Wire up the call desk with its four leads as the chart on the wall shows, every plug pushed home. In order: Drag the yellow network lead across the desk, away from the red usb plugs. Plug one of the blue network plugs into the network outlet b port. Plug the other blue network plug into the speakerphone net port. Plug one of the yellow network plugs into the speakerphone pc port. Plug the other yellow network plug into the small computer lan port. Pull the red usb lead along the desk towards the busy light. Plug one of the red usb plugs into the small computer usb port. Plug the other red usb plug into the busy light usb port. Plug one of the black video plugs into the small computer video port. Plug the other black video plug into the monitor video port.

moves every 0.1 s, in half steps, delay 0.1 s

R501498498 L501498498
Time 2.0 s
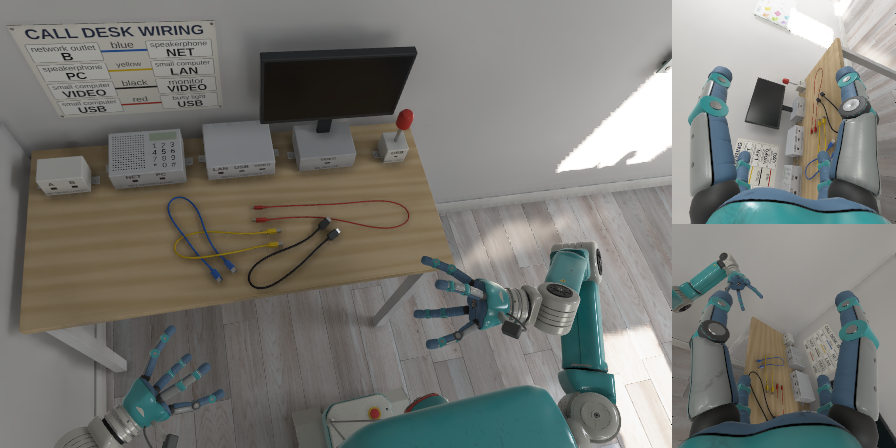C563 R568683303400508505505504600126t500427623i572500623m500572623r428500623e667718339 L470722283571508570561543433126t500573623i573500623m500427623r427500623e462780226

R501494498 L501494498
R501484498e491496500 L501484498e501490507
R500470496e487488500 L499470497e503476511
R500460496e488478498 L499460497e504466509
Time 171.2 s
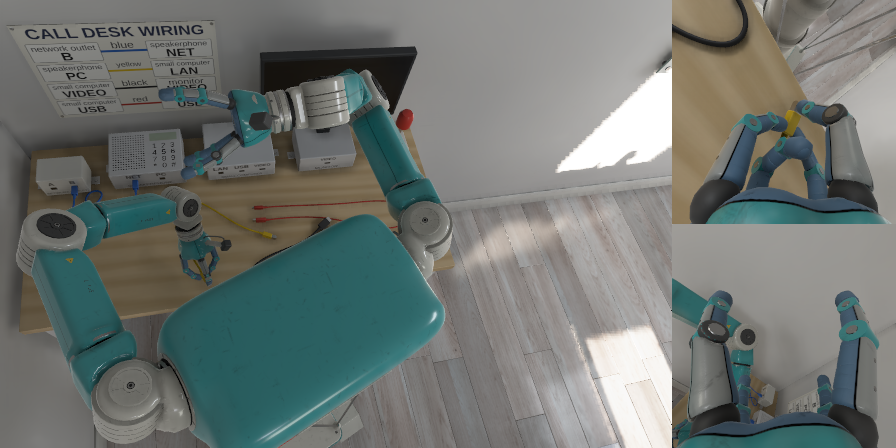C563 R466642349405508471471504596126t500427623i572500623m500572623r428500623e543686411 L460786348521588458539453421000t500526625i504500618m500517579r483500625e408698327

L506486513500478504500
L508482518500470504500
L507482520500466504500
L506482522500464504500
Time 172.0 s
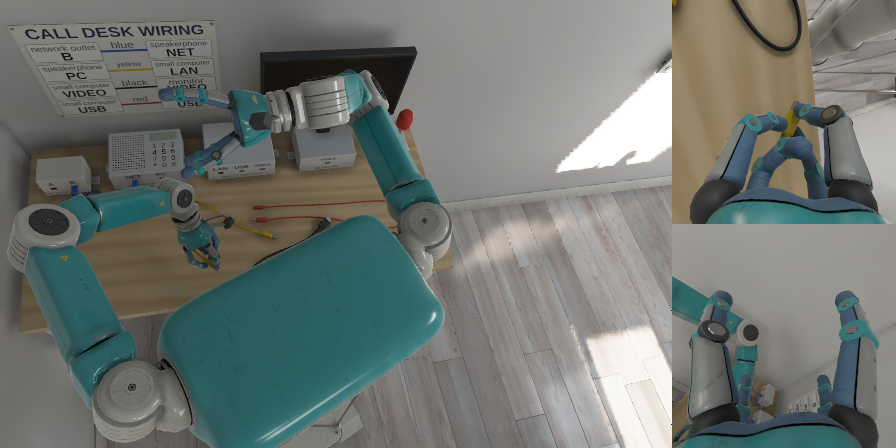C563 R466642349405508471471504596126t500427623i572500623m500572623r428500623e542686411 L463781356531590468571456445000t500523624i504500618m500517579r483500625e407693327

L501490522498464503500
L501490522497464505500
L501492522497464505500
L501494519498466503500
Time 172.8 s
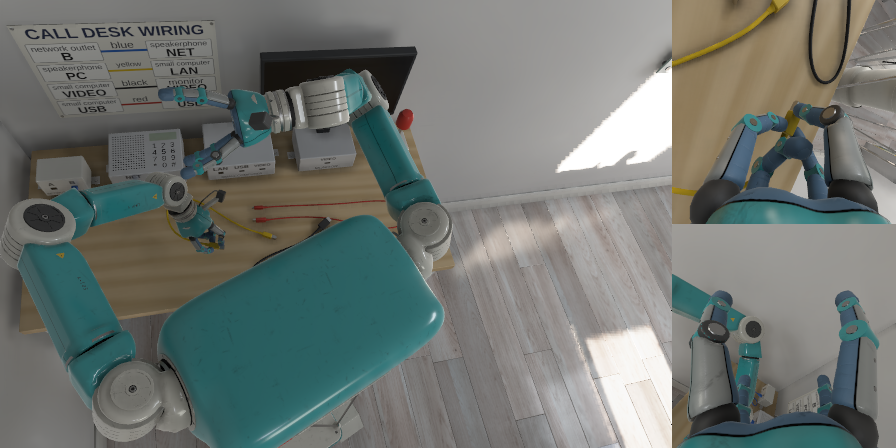C563 R466641349405508471471504596126t500427623i572500623m500572623r428500623e543686411 L463778366539591485591460491000t500523624i504500618m500517579r483500625e407688326

L493496519496464502500
L492496521496464502500
L492496521496464500500
L491498520496464500500
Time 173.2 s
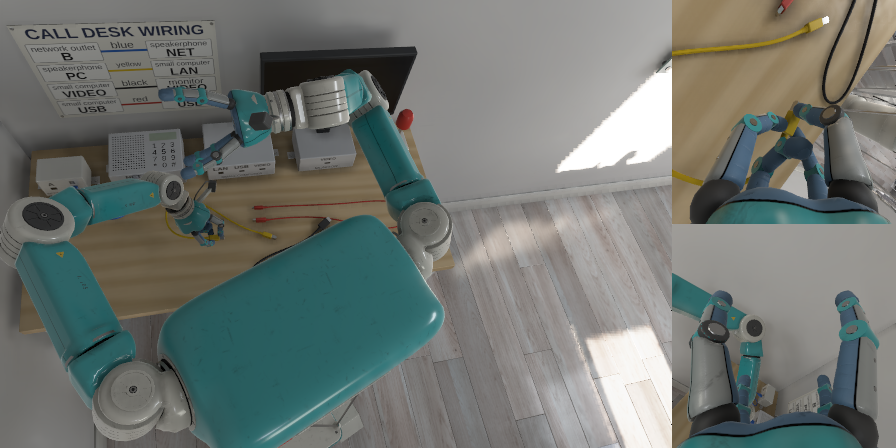C563 R466642349405508471471504596126t500427623i572500623m500572623r428500623e543686411 L461778371540591493591461517000t500523624i504500618m500517579r483500625e407687326

L486500520496464500500
L486498520498464499500
L484498519498464499500
L482500519498466496500
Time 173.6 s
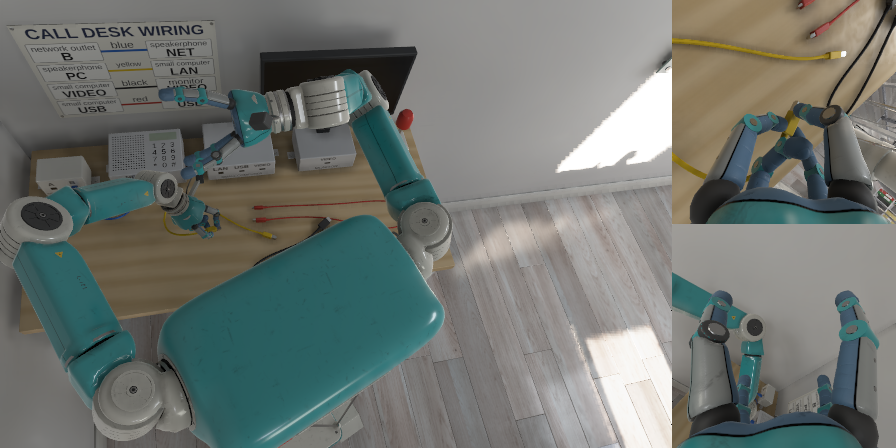C563 R466642349405508471471504596126t500427623i572500623m500572623r428500623e543686411 L459778376542591502582461542000t500523624i504500618m500517579r483500625e406686326

L482500519498466496500
L480502518500464496500
L480502518500464496500
L478504517500464496500
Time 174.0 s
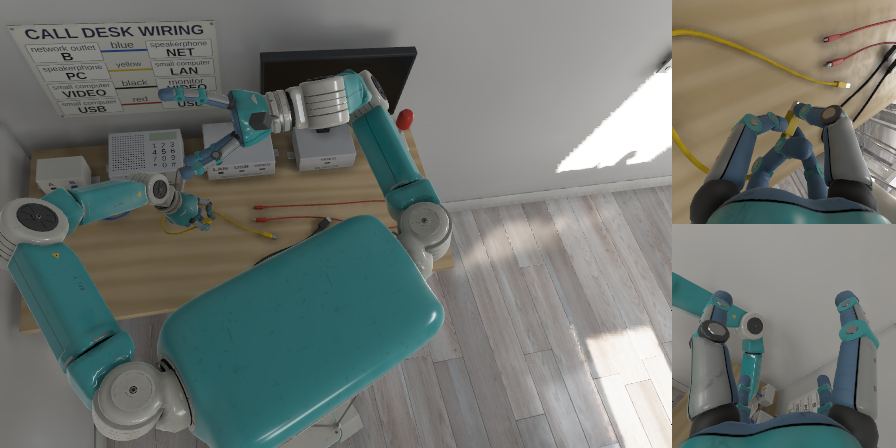C563 R466642349405508471471504596126t500427623i572500623m500572623r428500623e543686411 L454779381543590512567460563000t500523624i504500618m500517579r483500625e404686325

L475504518501464494500
L475506518503464495500
L474508517503466495500
L475506518504466493500
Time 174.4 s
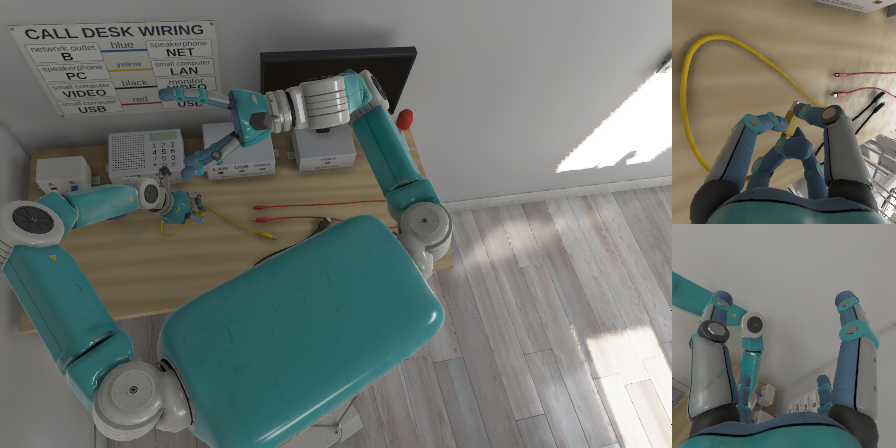C563 R466642349405508471471504596126t500427623i572500623m500572623r428500623e543686411 L449780386541588525545457578000t500523624i504500618m500517579r483500625e403686323

L473508519504464493500
L474508517505466496500
L474510517505466496500
L472512516506466494500
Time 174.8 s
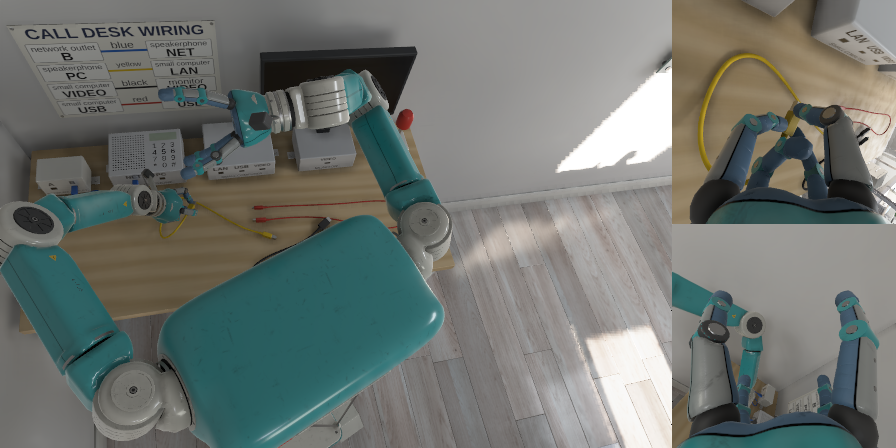C563 R466642349405508471471504596126t500427623i572500623m500572623r428500623e543686411 L443782390537585538521453585000t500523624i504500618m500517579r483500625e403685323

L469514517509464493500
L468516516510464494500
L469516517509466496500
L473514514506470497500
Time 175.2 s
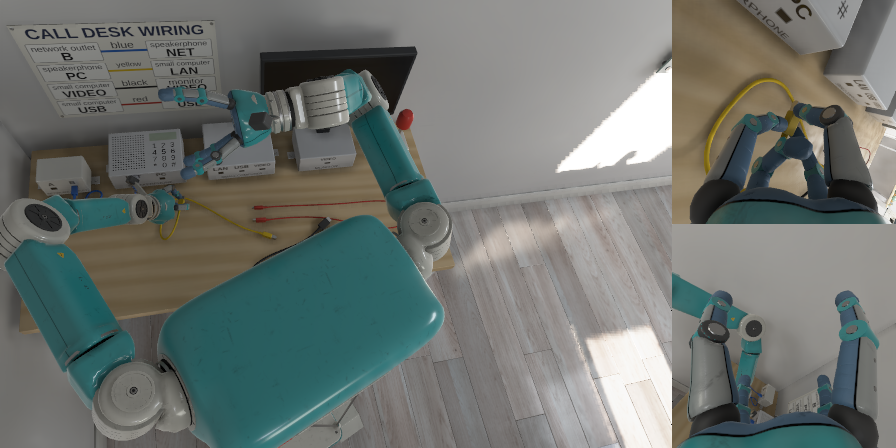C563 R466642349405508471471504596126t500427623i572500623m500572623r428500623e543686411 L436786394530580551496447585000t500523624i504500618m500517579r483500625e405686325

L478512510506476497500
L487506506504486498500
hold
L501496498
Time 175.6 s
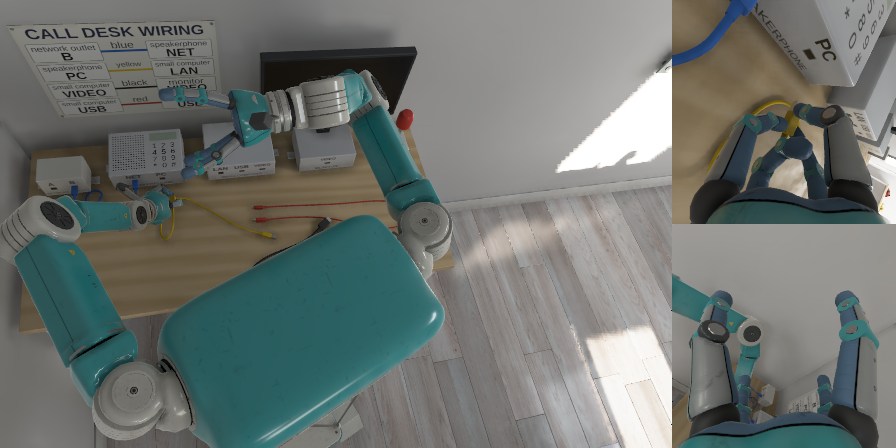C563 R466642349405508471471504596126t500427623i572500623m500572623r428500623e543686411 L431789397522577560480444580000t500523624i504500618m500517579r483500625e407687327

hold
hold
Lt500518499
Lt500534500
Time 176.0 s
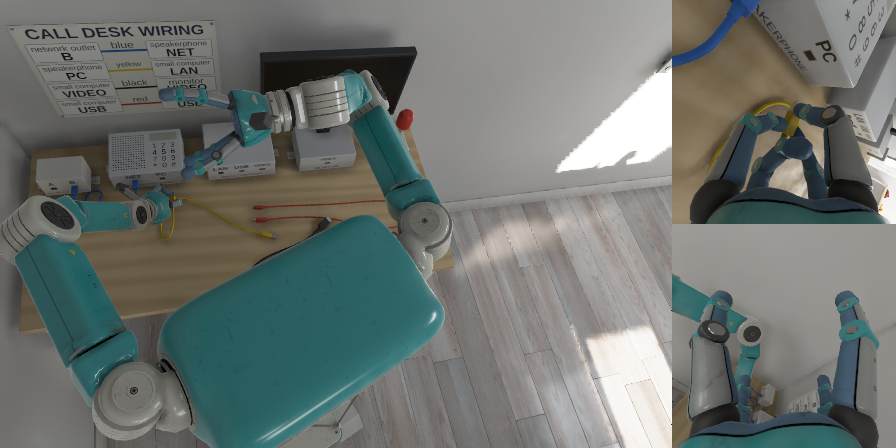C563 R466642349405508471471504596126t500427623i572500623m500572623r428500623e543686411 L431789397522577559480444580000t500523624i504500618m500517579r483500625e407687327

Lt500538499
Lt500534495
Lt500527493
Lt500521493
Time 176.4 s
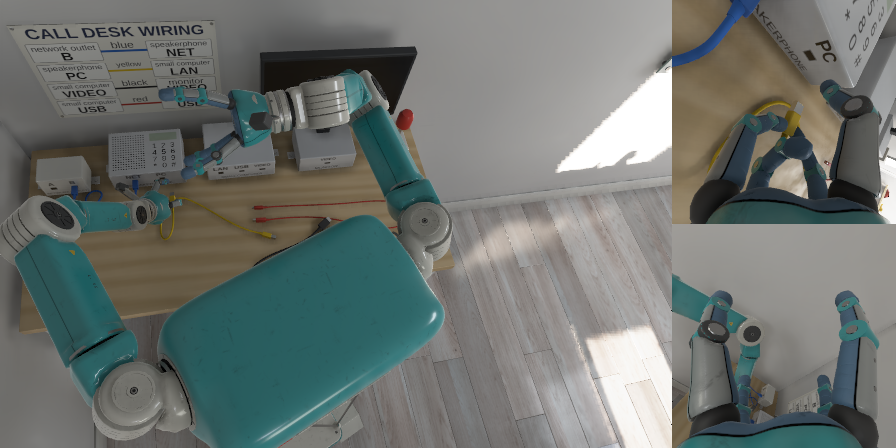C563 R466642349405508471471504596126t500427623i572500623m500572623r428500623e543686411 L431789397522577559480444580031t500561624i504500618m500517579r483500625e407687327

Lt500515495
Lt500511495
Lt500510495
Lt500510494
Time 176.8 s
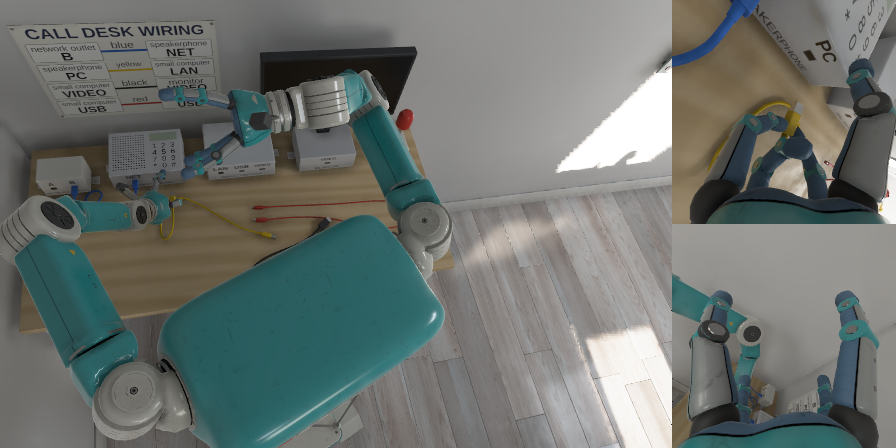C563 R466642349405508471471504596126t500427623i572500623m500572623r428500623e543686411 L431789397522577559480444580053t500583616i504500618m500517579r483500625e407687327

hold
hold
L494498506508498502500
L485498514514496504500
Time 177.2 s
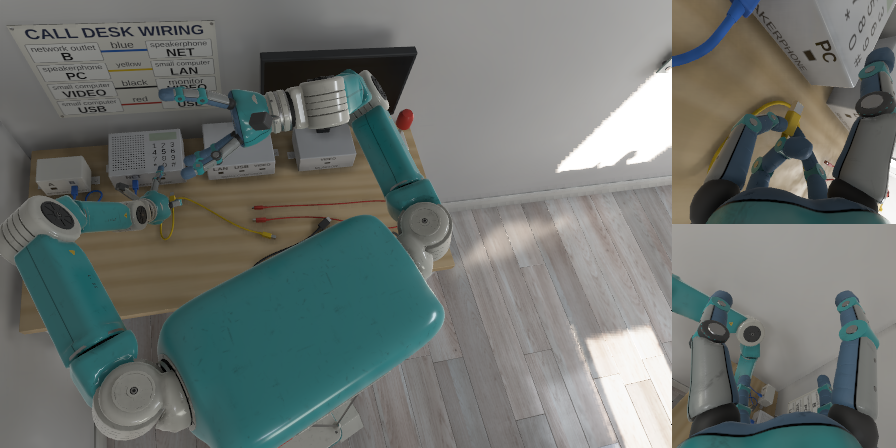C563 R466642349405508471471504596126t500427623i572500623m500572623r428500623e543686411 L431789397522577559480444580063t500593611i504500618m500517579r483500625e407687327

L478500522519494507500
L475500527521494508500
L478500522519494507500e491532492
L481498517516496505500e486528487
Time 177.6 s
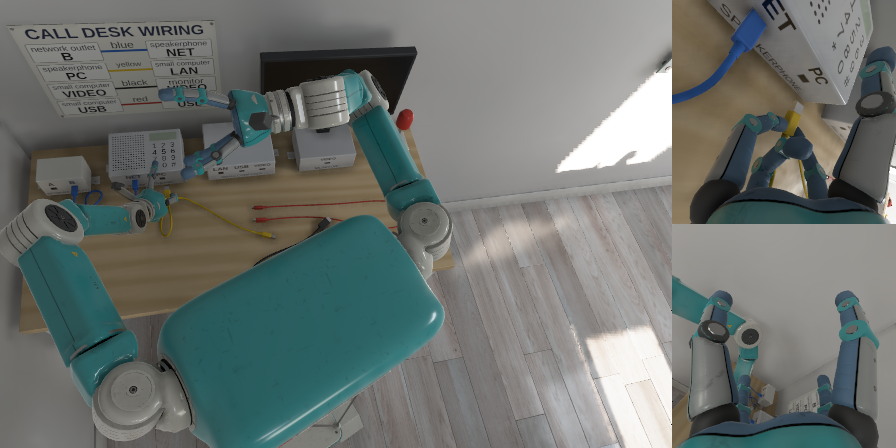C563 R466642349405508471471504596126t500427623i572500623m500572623r428500623e543686411 L427789402516570570480433572063t500593611i504500618m500517579r483500625e408691327

L489498507
hold
L503498499502500501500
hold
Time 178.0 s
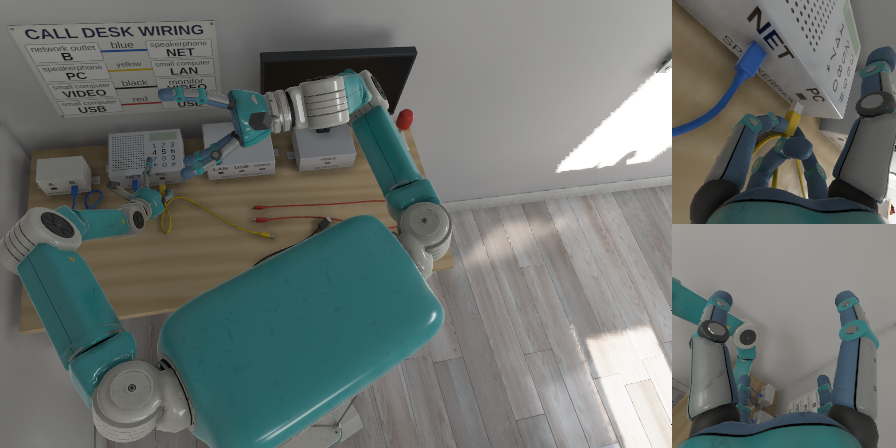C563 R466641349405508471471504596126t500427623i572500623m500572623r428500623e543686411 L424789405514565575480428566063t500593611i504500618m500517579r483500625e406694325

hold
hold
L502494508500502496500
L498494515501504494500
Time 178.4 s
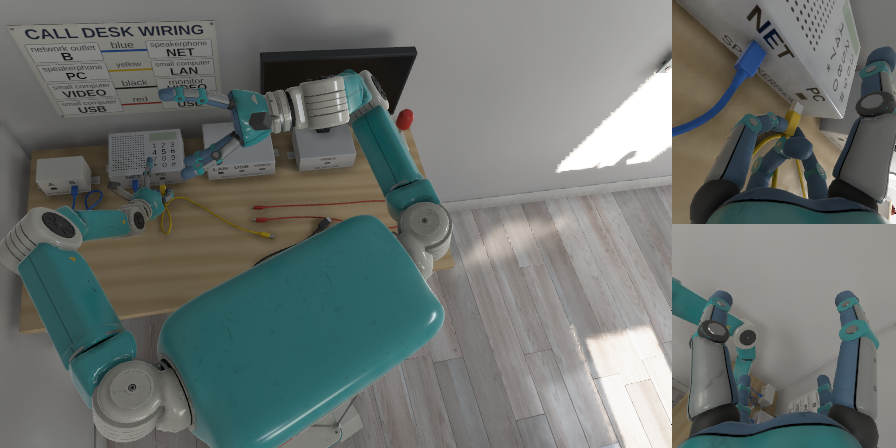C563 R466642349405508471471504596126t500427623i572500623m500572623r428500623e543686411 L424789405513565575480428566063t500593611i504500618m500517579r483500625e406695325

L493496512
L496498507500502500500
L501496505
L500496504
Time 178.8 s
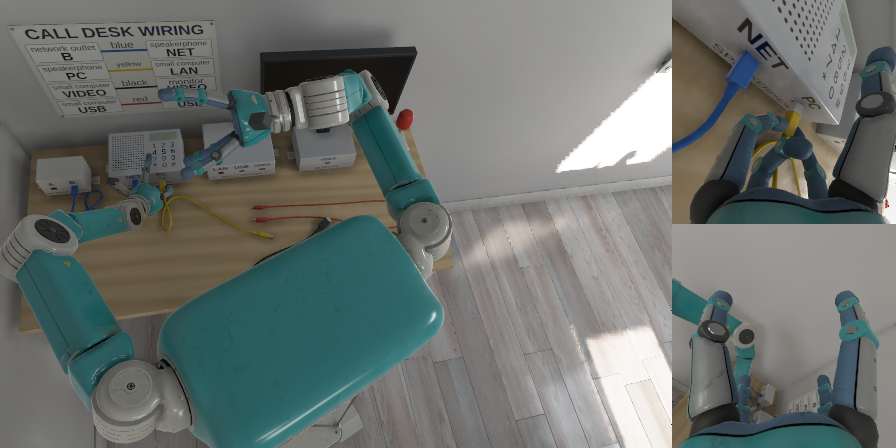C563 R466642349405508471471504596126t500427623i572500623m500572623r428500623e543686411 L424789407517564575480428566063t500593611i504500618m500517579r483500625e404698323

L500496504
L498496503
hold
hold
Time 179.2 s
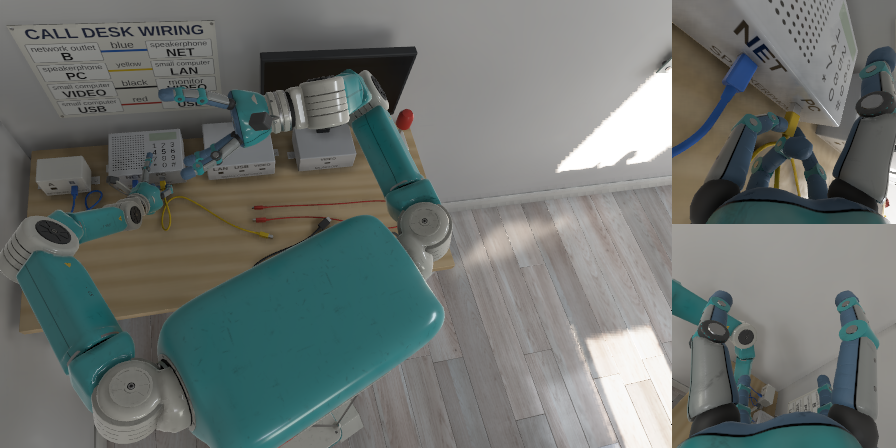C563 R466641349405508471471504596126t500427623i572500623m500572623r428500623e543686411 L424789408517564575480428567063t500593611i504500618m500517579r482500625e404699323

L502494504499500509500
L501494505497500517500
L501494505499500502500
L499496506505498484500
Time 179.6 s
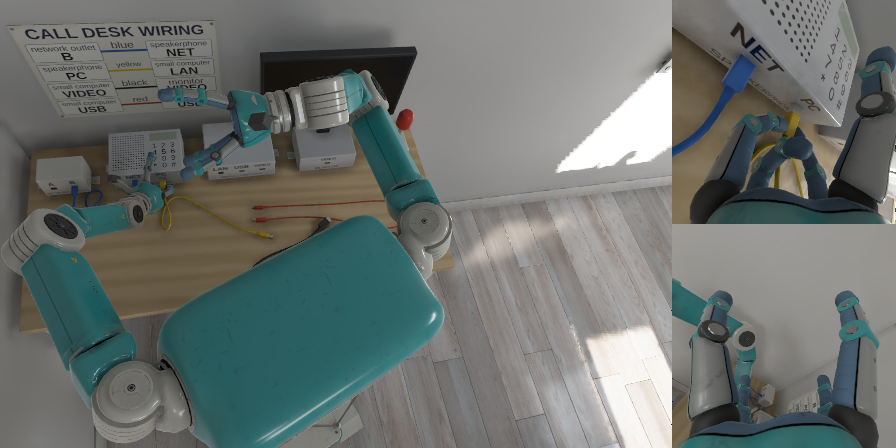C563 R466641349405508471471504596126t500427623i572500623m500572623r428500623e543686411 L424789408513566574484428568063t500593611i504500618m500517579r482500625e408695327

L494498503505498484500
hold
L500494504500500504500
L500494504499500509500
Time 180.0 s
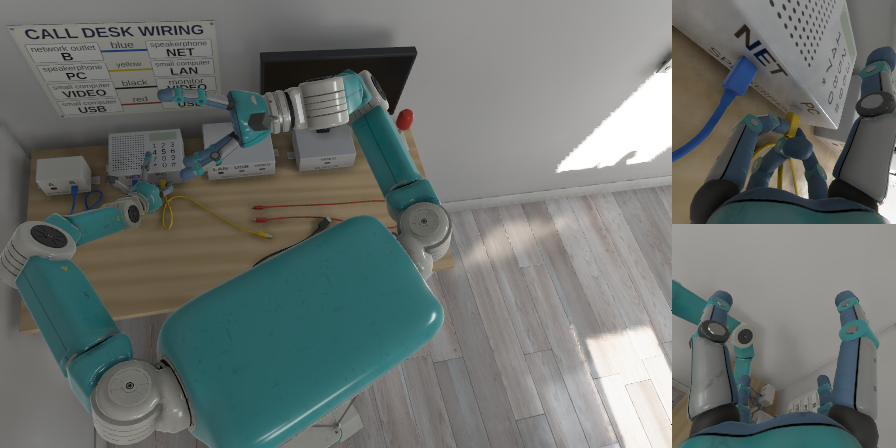C563 R466642349405508471471504596126t500427623i572500623m500572623r428500623e543686411 L423789409518564575478429567063t500593611i502500617m500517579r481500625e403701322

hold
L497494505501500498500
hold
hold
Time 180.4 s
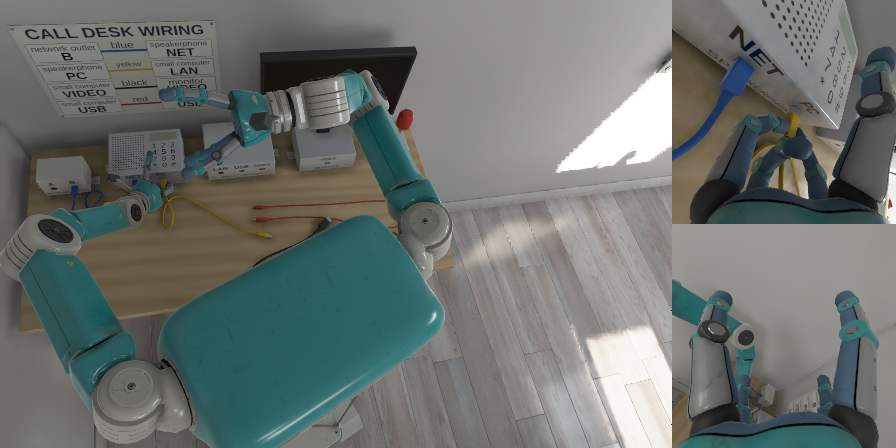C563 R466641349405508471471504596126t500427623i572500623m500572623r428500623e543686411 L423789409517565574480429567063t500593611i502500617m500517579r481500625e404699324

L498494503503498499500
hold
hold
L500496504499500506500
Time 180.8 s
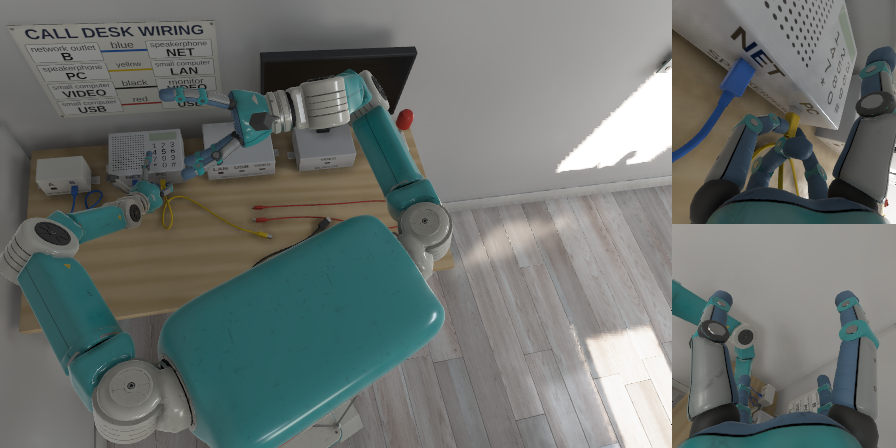C563 R466641349405508471471504596126t500427623i572500623m500572623r428500623e543686411 L423789409517565574480428567063t500593611i502500617m500517579r481500625e404700323

L499494506498500511500
L499494506502500501500
L498496508505498487500
L494496506
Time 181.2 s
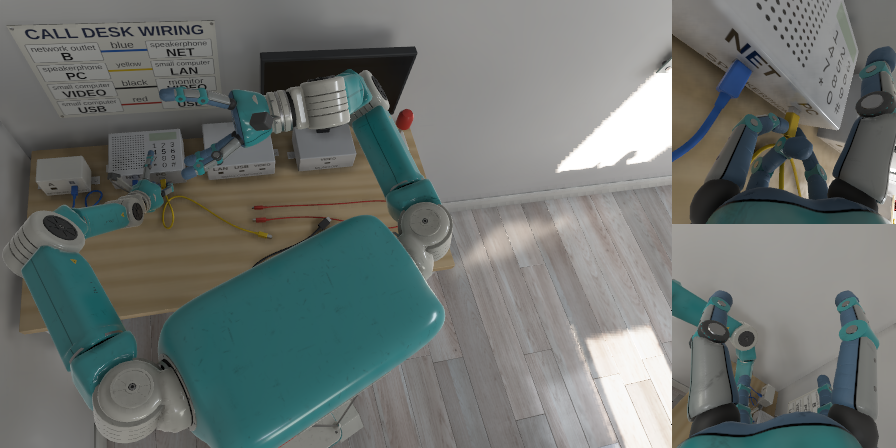C563 R467641349405507471471504596126t500427623i572500623m500572623r428500623e543686411 L423789410516565574482428567063t500593611i502500617m500517579r481500625e405698325

L496494507501500498500
L498492508499500506500
L498492508499498509500
L498492508502498504500
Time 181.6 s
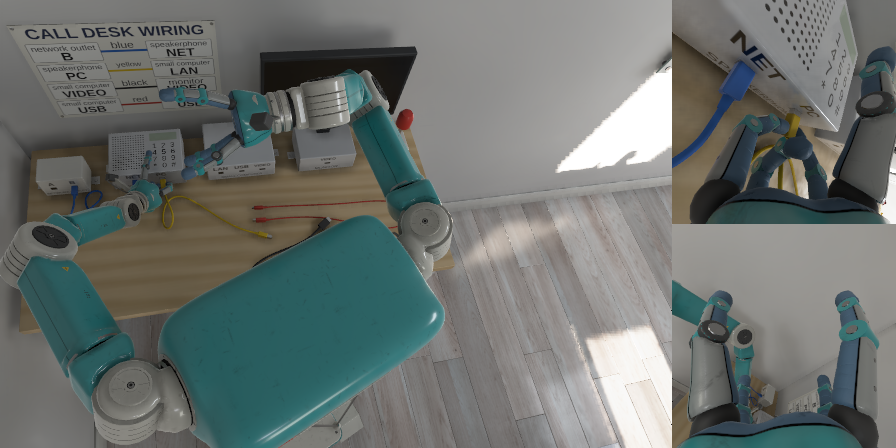C563 R467641349405508471471504596126t500427623i572500623m500572623r428500623e543686411 L423789410518565574480429567063t500593611i502500617m500517579r480500625e404701323

L496494507504498498500
L497494505
hold
hold
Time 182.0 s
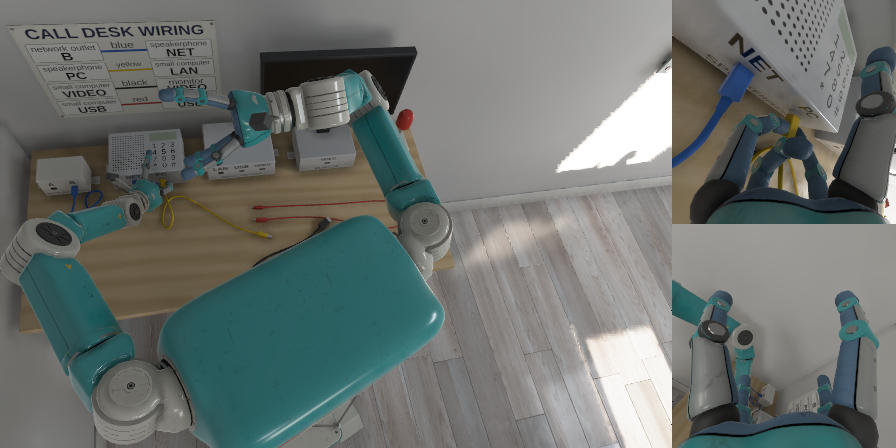C563 R466641349405508471471504596126t500427623i572500623m500572623r428500623e543686411 L423789410517564575480428567063t500593611i502500617m500517579r480500626e404700323

Li506500504r505500496
Li512500502r494500498
Li511500500r490500498
L499496502500500500500i511500500r490500498
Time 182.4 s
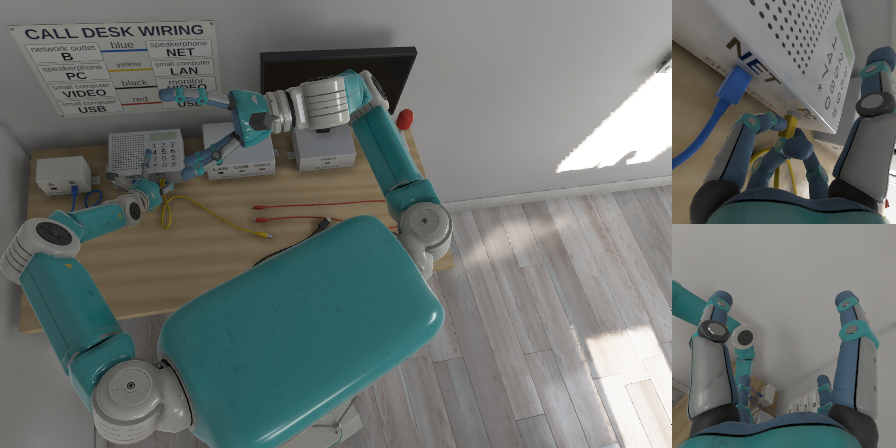C563 R466641349405508471471504596126t500427623i572500623m500572623r428500623e543686411 L423789411517564575480428566063t500593611i507500619m500517579r479500624e404700323

Li514500502r497500498
Li510500504r505500499
Li505500504r507500500
Li501500504r506500501
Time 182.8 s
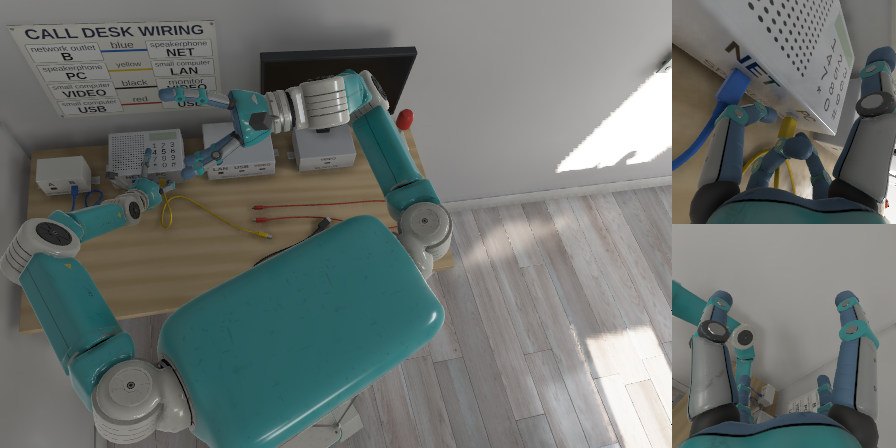C563 R466642349405508471471504596126t500427623i572500623m500572623r428500623e543686411 L423789411517564575480428566063t500593611i519500620m500517579r475500622e404700323

Li498500503r504500501
Li500500503r503500501
Li500500501r505500500
Li500500499r507500499
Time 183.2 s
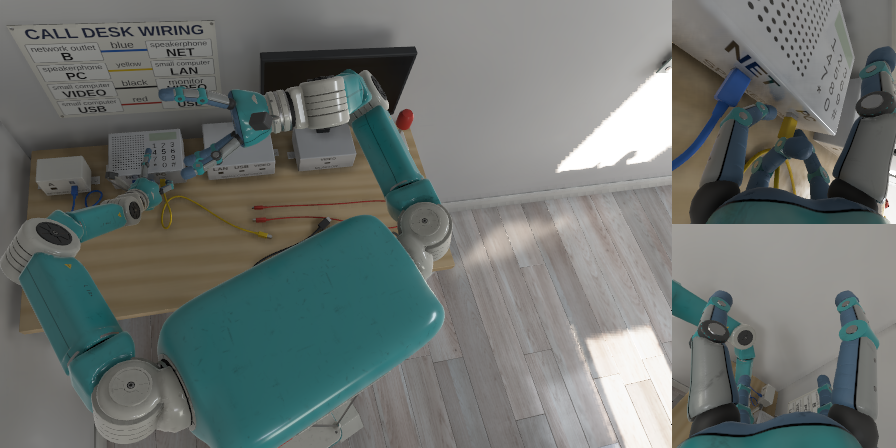C563 R466642349405508471471504596126t500427623i572500623m500572623r428500623e543686411 L423789411517564575480428566063t500593611i520500624m500517579r478500624e404700323

L501498498r508500498
L506498494493496505500r508500497
L508498491487492511500r506500496
L508496491484490516500r504500496
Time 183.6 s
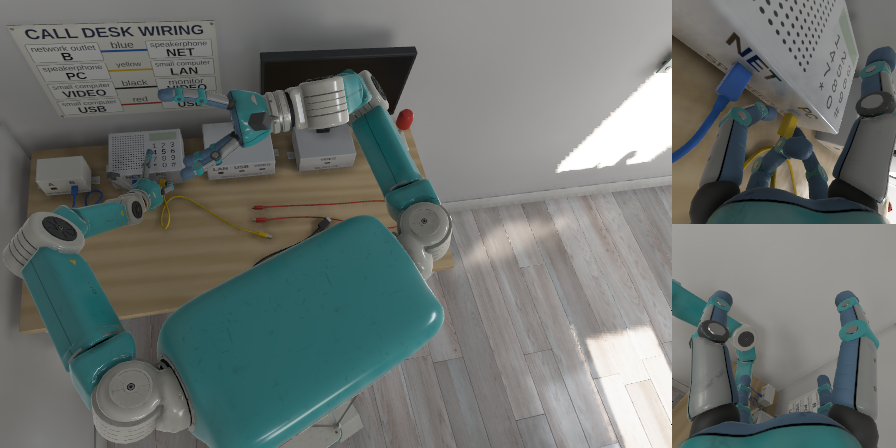C563 R466642349405508471471504596126t500427623i572500623m500572623r428500623e543686411 L423789410514567573480430568063t500593611i519500623m500517579r482500623e406698325

L507496488482488519500r501500497
L506494490482488519500r497500499e576454540
L507494492484490516500r494500501e548472521
L508496491483490513500r493500503e534482513
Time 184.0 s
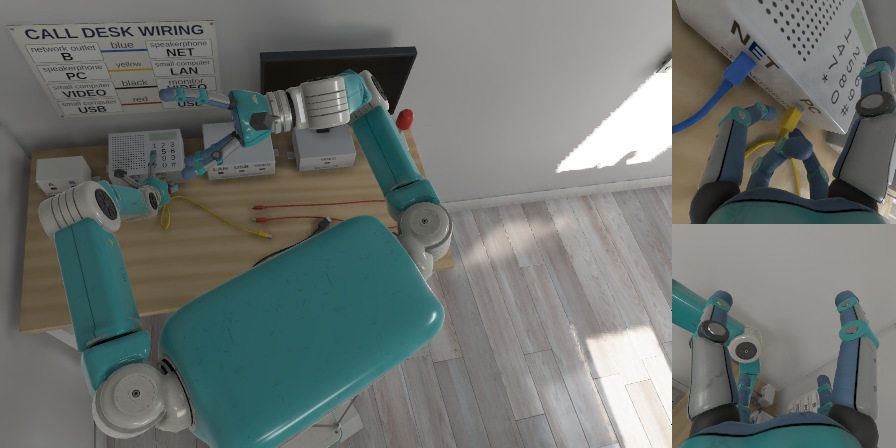C563 R467642349405507471471504596126t500427623i572500623m500572623r428500623e542686411 L424789408499577564483436575063t500593611i520500623m500517579r483500621e422686335

L508496491485490514500r497500502e531486511
L509496493489494510500r500500501e523492509
L506498494494496503500r502500500e511498504
L502498497497498501500
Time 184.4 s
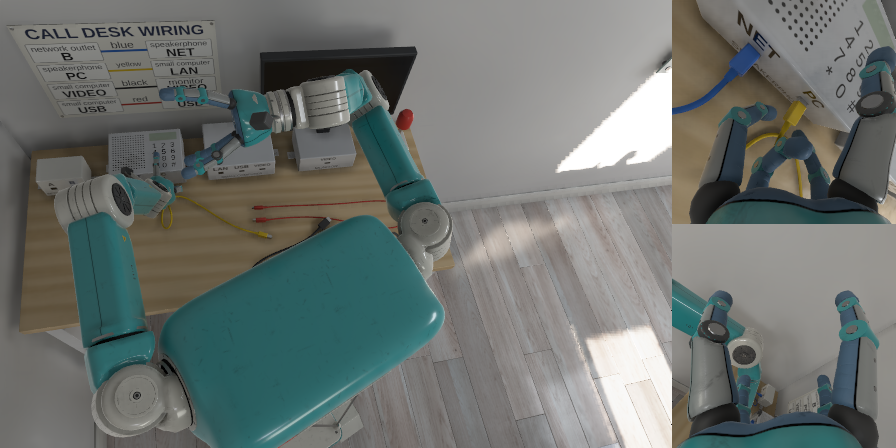C563 R467641349405507471471504596126t500427623i572500623m500572623r428500623e542686411 L426788407489582557484442580063t500593611i520500623m500517579r478500623e428684338

hold
hold
L502492501
L502490501502500501500
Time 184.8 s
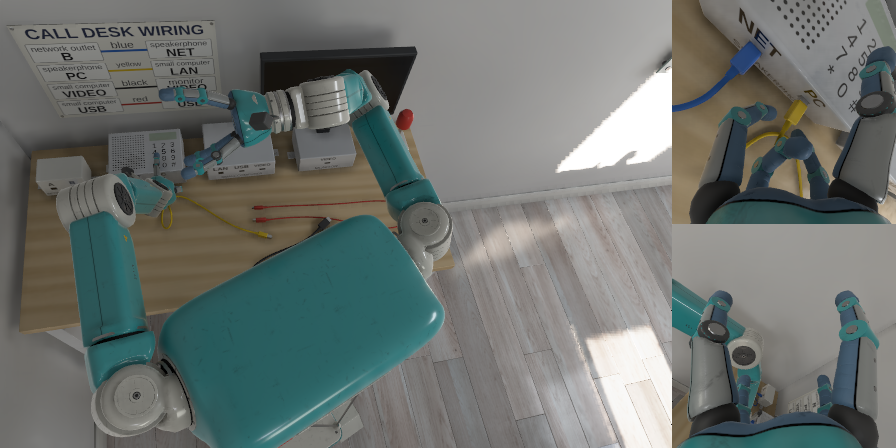C563 R466642349405508471471504596126t500427623i572500623m500572623r428500623e543686411 L426788407489582556483443580063t500593611i520500623m500517579r480500623e429683338

hold
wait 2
Li488500500r511500500
hold
Li487500499r512500499
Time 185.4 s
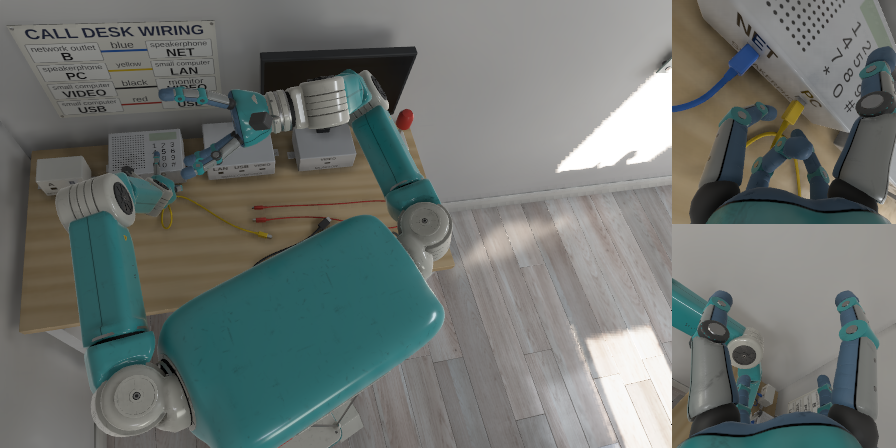C563 R466642349405508471471504596126t500427623i572500623m500572623r428500623e543686411 L426788407488582557483442580063t500593611i518500623m500517579r481500623e429683338

Li490500497r511500497
Li493500497r510500497
Li490500495r515500494
Li487500493r516500494
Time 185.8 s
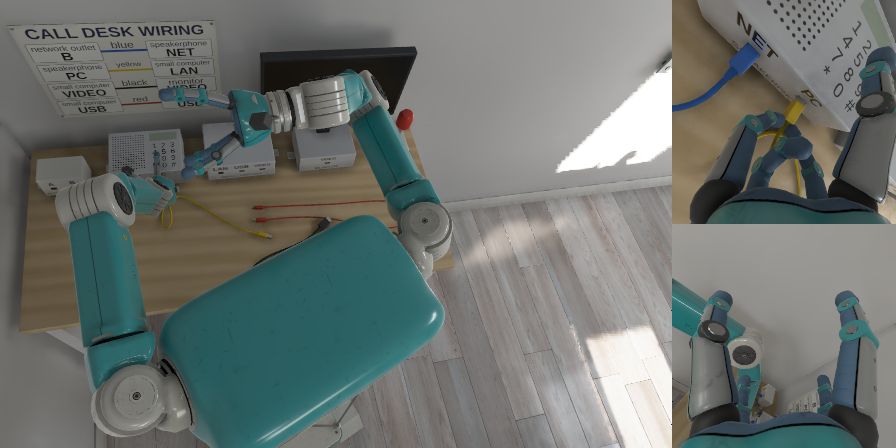C563 R466641349405508471471504596126t500427623i572500623m500572623r428500623e543686411 L426788407488582556483442580063t500593611i508500623m500517579r491500623e429683338

Li483500490r517500491
Li480500488r520500488
Li479500486r520500486
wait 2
L497498505
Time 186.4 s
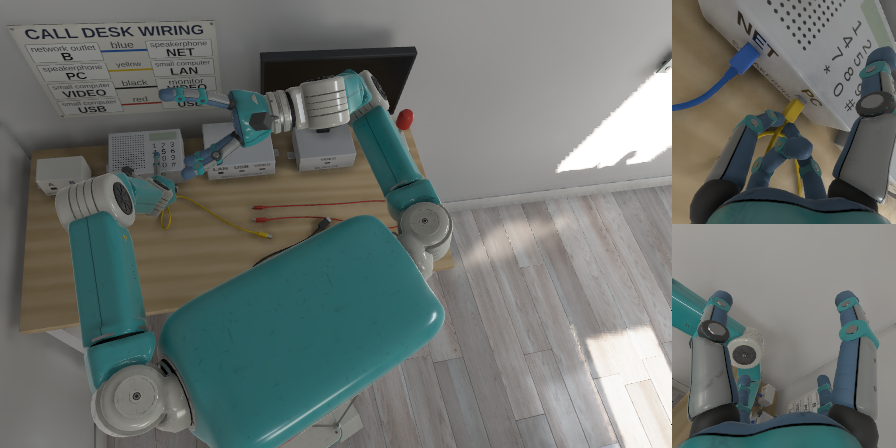C563 R466641349405508471471504596126t500427623i572500623m500572623r428500623e543686411 L426788407488582556483442580063t500593611i509500624m500517579r493500624e429683338

L494498510e501510503
L491496516e498510499
L492494518i493500496r505500496e500508500
L493494517i490500494r508500494e500506500
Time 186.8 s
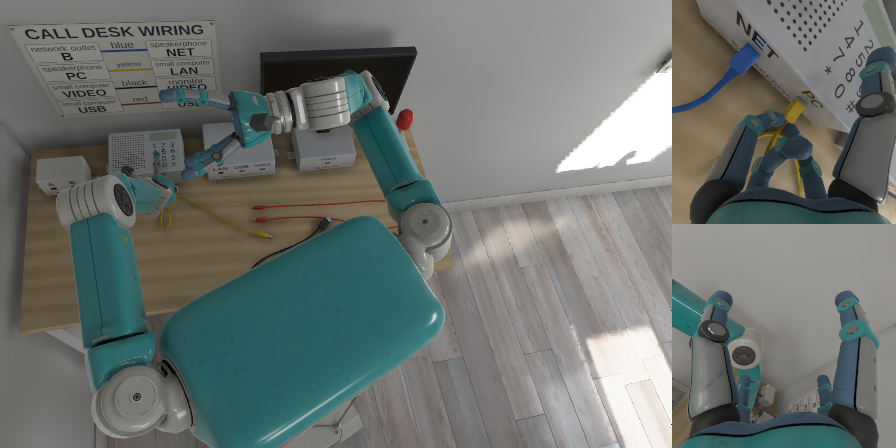C563 R467641349405508471471504596126t500427623i572500623m500572623r428500623e542686411 L425788407489582556484443580063t500593611i508500623m500517579r493500624e429684338

Li486500491r510500492
L494496510i483500489r514500490
Li480500487r519500488
L496494511
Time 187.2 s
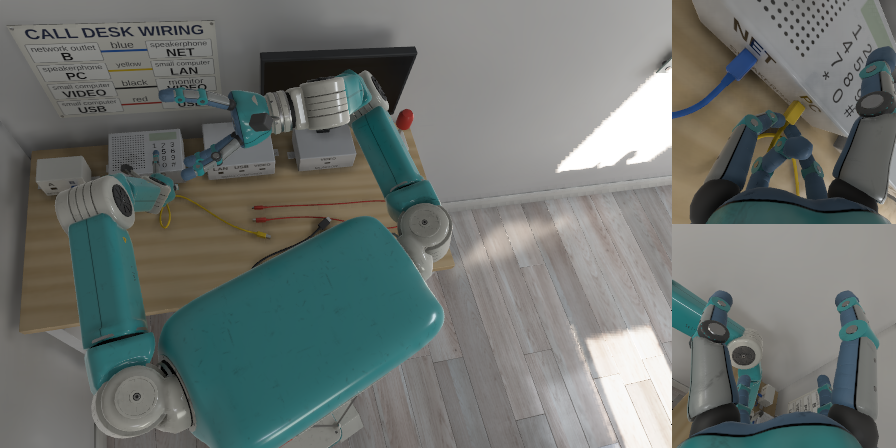C563 R466641349405508471471504596126t500427623i572500623m500572623r428500623e542686411 L425788408489582556484443580063t500593611i507500622m500517579r490500622e428684338

L493494517
L491494523e505512503
L490494524e503512502
Li495500498r508500498e504506500
